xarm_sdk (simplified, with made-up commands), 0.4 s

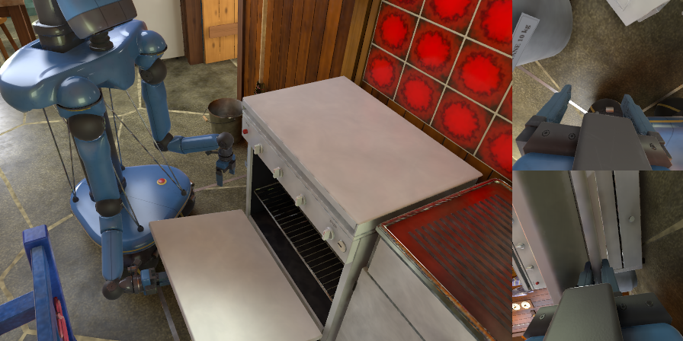R 423 -349 319, 81 58 -5, -3 -4 -100, 18. L 393 231 326, 0 0 -100, -21 -98 0, 94. Camera 923 -1061 1564, -21 73 -65, 95 31 4
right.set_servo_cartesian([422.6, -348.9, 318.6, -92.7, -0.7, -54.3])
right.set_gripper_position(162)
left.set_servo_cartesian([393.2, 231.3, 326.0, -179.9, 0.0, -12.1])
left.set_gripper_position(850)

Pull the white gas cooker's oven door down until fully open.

right.set_servo_cartesian([421.8, -349.3, 245.7, -93.8, -0.9, -53.8])
right.set_gripper_position(0)
left.set_servo_cartesian([393.3, 231.5, 325.7, -179.9, 0.0, -12.1])
